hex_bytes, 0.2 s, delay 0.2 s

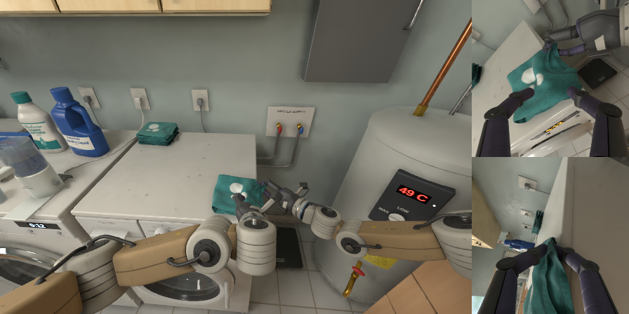R 87 473 486, -67 11 73, 25 97 8, 0, tips 0 -10 145, 0 6 144. L 43 432 356, 5 58 81, 75 52 -41, 49, tips 0 33 146, 0 -32 147. Base. Head -3 36. Camera 492, 0 58 81, 100 0 0

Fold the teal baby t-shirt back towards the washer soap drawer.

800800800800800800FFF80080080080080080080387E7EB83F8619989AF800800800800800800800800800800800
